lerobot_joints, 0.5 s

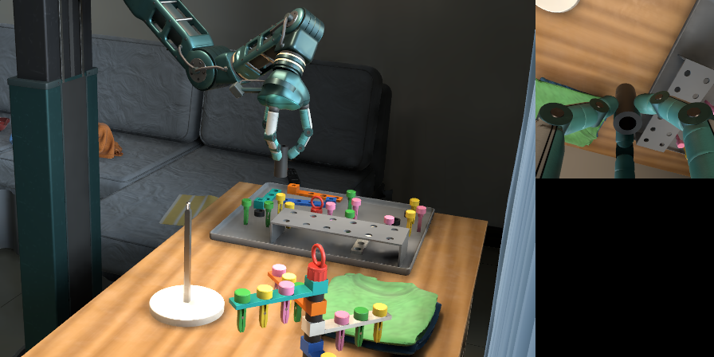R joints 20 48 75 -41 -109 -120, 551 -247 270, 0 1 -100, 17 99 1, 20, tips 0 -16 152, 17 10 152, -17 10 152. Torso joints 698. Base. Camera 965 -1640 702, -28 90 -32, 95 31 5
{"j1.pos": 20.4, "j2.pos": 47.6, "j3.pos": 75.4, "j4.pos": -41.2, "j5.pos": -108.8, "j6.pos": -119.6, "grip.pos": 13, "thumb_x.pos": 0.0, "thumb_y.pos": -16.0, "thumb_z.pos": 151.9, "index_x.pos": 16.9, "index_y.pos": 9.7, "index_z.pos": 152.0, "middle_x.pos": -16.5, "middle_y.pos": 9.5, "middle_z.pos": 151.8, "t1.pos": 697.9, "forward.pos": 0.0, "left.pos": 0.0, "turn_left.pos": 0.0}

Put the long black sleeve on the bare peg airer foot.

{"j1.pos": 33.6, "j2.pos": 51.9, "j3.pos": 70.0, "j4.pos": -38.5, "j5.pos": -104.0, "j6.pos": -123.5, "grip.pos": 3, "thumb_x.pos": 0.0, "thumb_y.pos": -8.9, "thumb_z.pos": 149.1, "index_x.pos": 7.6, "index_y.pos": 4.2, "index_z.pos": 147.8, "middle_x.pos": -7.7, "middle_y.pos": 4.2, "middle_z.pos": 147.8, "t1.pos": 697.9, "forward.pos": 0.1, "left.pos": 0.0, "turn_left.pos": 0.0}
